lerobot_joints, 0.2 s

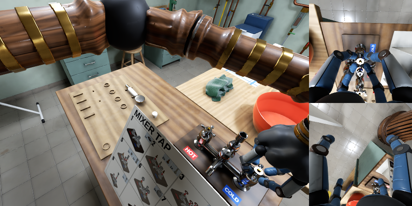R joints -37 104 81 117 74 92 8, 558 -416 322, 0 0 -100, 0 100 0, 195, tips 0 -110 179, 109 0 179, 0 109 179, -109 0 179. L joints 20 91 -97 74 -87 83 -66, 798 50 145, 0 0 -100, -50 -87 0, 35, tips 0 28 179, 27 0 179, 0 -27 179, -28 0 179. Torso joints 353. Base. Camera 439 43 569, 32 62 -71, 91 -41 4
{"right_j1.pos": -36.8, "right_j2.pos": 103.7, "right_j3.pos": 80.7, "right_j4.pos": 117.1, "right_j5.pos": 73.7, "right_j6.pos": 91.7, "right_j7.pos": 8.3, "right_grip.pos": 100, "right_thumb_x.pos": 0.0, "right_thumb_y.pos": -109.6, "right_thumb_z.pos": 178.9, "right_index_x.pos": 109.4, "right_index_y.pos": 0.0, "right_index_z.pos": 179.0, "right_middle_x.pos": 0.0, "right_middle_y.pos": 109.4, "right_middle_z.pos": 179.0, "right_ring_x.pos": -109.4, "right_ring_y.pos": 0.0, "right_ring_z.pos": 179.0, "left_j1.pos": 20.1, "left_j2.pos": 91.3, "left_j3.pos": -97.1, "left_j4.pos": 74.2, "left_j5.pos": -87.3, "left_j6.pos": 83.3, "left_j7.pos": -66.2, "left_grip.pos": 18, "left_thumb_x.pos": 0.0, "left_thumb_y.pos": 27.5, "left_thumb_z.pos": 178.8, "left_index_x.pos": 27.3, "left_index_y.pos": -0.4, "left_index_z.pos": 179.1, "left_middle_x.pos": 0.3, "left_middle_y.pos": -27.2, "left_middle_z.pos": 178.8, "left_ring_x.pos": -27.8, "left_ring_y.pos": 0.2, "left_ring_z.pos": 178.9, "t1.pos": 352.9, "forward.pos": 0.0, "left.pos": 0.0, "turn_left.pos": 0.0}

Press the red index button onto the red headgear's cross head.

{"right_j1.pos": -36.9, "right_j2.pos": 103.7, "right_j3.pos": 80.6, "right_j4.pos": 117.2, "right_j5.pos": 73.7, "right_j6.pos": 91.7, "right_j7.pos": 8.3, "right_grip.pos": 100, "right_thumb_x.pos": 0.0, "right_thumb_y.pos": -109.6, "right_thumb_z.pos": 178.9, "right_index_x.pos": 109.4, "right_index_y.pos": 0.0, "right_index_z.pos": 179.0, "right_middle_x.pos": 0.0, "right_middle_y.pos": 109.4, "right_middle_z.pos": 179.0, "right_ring_x.pos": -109.4, "right_ring_y.pos": 0.0, "right_ring_z.pos": 179.0, "left_j1.pos": 21.5, "left_j2.pos": 92.7, "left_j3.pos": -96.3, "left_j4.pos": 76.1, "left_j5.pos": -86.4, "left_j6.pos": 84.2, "left_j7.pos": -65.8, "left_grip.pos": 18, "left_thumb_x.pos": 0.0, "left_thumb_y.pos": 27.7, "left_thumb_z.pos": 178.8, "left_index_x.pos": 26.8, "left_index_y.pos": -0.4, "left_index_z.pos": 179.1, "left_middle_x.pos": 0.3, "left_middle_y.pos": -27.0, "left_middle_z.pos": 178.8, "left_ring_x.pos": -27.2, "left_ring_y.pos": 0.2, "left_ring_z.pos": 178.9, "t1.pos": 352.9, "forward.pos": 0.0, "left.pos": 0.1, "turn_left.pos": 0.0}
